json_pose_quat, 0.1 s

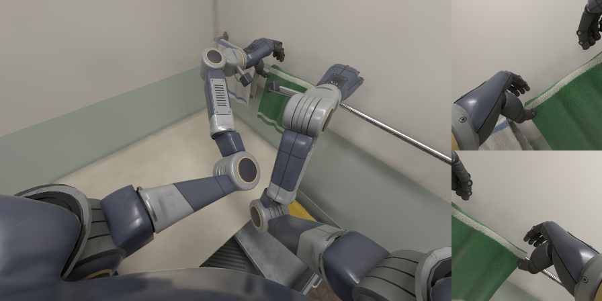R 533 -221 1272, 58 -40 -71, 58 -41 71, 44, tips 15 17 124, 21 77 125, 4 77 125, -12 77 122, -28 79 110. L 667 -74 1269, 48 -58 -65, -42 50 -76, 44, tips 15 -17 125, 21 -76 125, 4 -77 125, -12 -77 122, -28 -79 109. Base. Head 9 54. Camera 106 10 1526, 57 9 -81, 15 -99 0
{"right": {"position": [0.533, -0.221, 1.272], "rotation": [0.336, 0.820, 0.427, 0.181], "gripper": 0.044, "thumb": [0.015, 0.017, 0.124], "index": [0.021, 0.077, 0.125], "middle": [0.004, 0.077, 0.125], "ring": [-0.012, 0.077, 0.122], "little": [-0.028, 0.079, 0.110]}, "left": {"position": [0.667, -0.074, 1.269], "rotation": [0.140, -0.307, 0.856, -0.392], "gripper": 0.044, "thumb": [0.015, -0.017, 0.125], "index": [0.021, -0.076, 0.125], "middle": [0.004, -0.077, 0.125], "ring": [-0.012, -0.077, 0.122], "little": [-0.028, -0.079, 0.109]}, "base": [0.000, 0.000, 0.000], "head": [0.149, 0.949]}

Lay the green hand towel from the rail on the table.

{"right": {"position": [0.541, -0.226, 1.265], "rotation": [0.336, 0.820, 0.427, 0.182]}, "left": {"position": [0.674, -0.078, 1.263], "rotation": [0.145, -0.305, 0.852, -0.401], "index": [0.021, -0.077, 0.125], "ring": [-0.012, -0.078, 0.121], "little": [-0.028, -0.080, 0.109]}}
